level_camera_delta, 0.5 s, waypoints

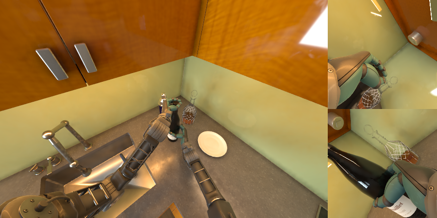R 61 618 448, -82 0 58, 58 0 82, 79, tips 15 5 124, 21 103 125, 4 94 126, -13 96 122. L 86 396 452, 83 17 53, 53 2 -85, 0, tips 15 -44 122, 24 -55 123, 5 -58 124, -10 -46 60. Base. Camera 741, 0 70 72, 100 0 0

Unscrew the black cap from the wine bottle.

R501500500500501500485t503545490i499478504m500486499r500496500 L492499511499432498501t504472484i497509496m500513493r500502499 B500500500
